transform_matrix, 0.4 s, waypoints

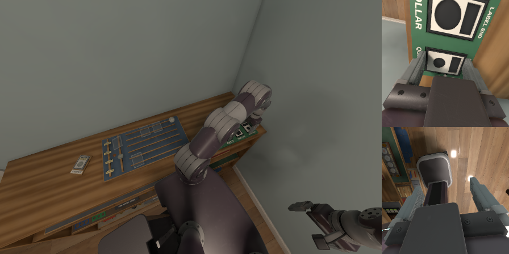R 304 -175 192, 0 0 -100, 0 -100 0, 94. L 552 274 28, 0 0 -100, 13 99 0, 75. Base. Head 59 56. Camera -21 61 742, 29 47 -83, 85 -52 0
right matrix: 1.000 0.000 -0.002 0.304 0.000 -1.000 0.000 -0.175 -0.002 0.000 -1.000 0.192; gripper: 0.094
left matrix: -0.991 0.132 -0.005 0.552 0.132 0.991 -0.003 0.274 0.004 -0.004 -1.000 0.028; gripper: 0.075
base: 0.000 0.000 0.000
head: 1.024 0.983

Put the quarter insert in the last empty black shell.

left matrix: -0.990 0.141 -0.005 0.547 0.141 0.990 -0.002 0.277 0.005 -0.002 -1.000 0.037
head: 1.023 0.983
